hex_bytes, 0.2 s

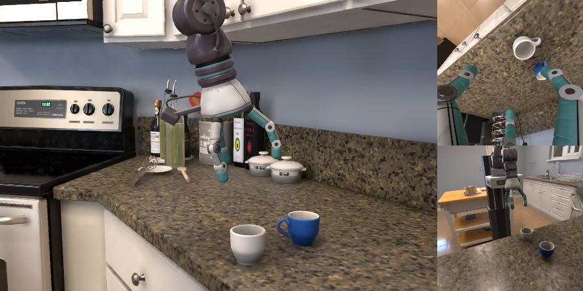R 35 117 678, 28 95 11, 52 -25 82, 96, tips 0 -56 124, 47 27 125, -47 27 124. Camera 306, 0 14 99, 100 0 0

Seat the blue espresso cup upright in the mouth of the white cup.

82196E9247467E3B0F1F2800800800800800800800800800
